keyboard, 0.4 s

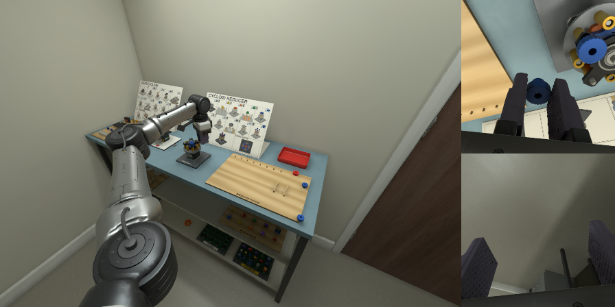R 261 289 -490, 0 100 0, 10 0 -99, 94. L -132 432 734, 1 100 -1, -51 1 86, 24. Base. Head 84 35. Camera 581, 0 57 82, 100 0 0

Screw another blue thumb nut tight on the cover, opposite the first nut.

L> a64 r10 w64 q24 x6
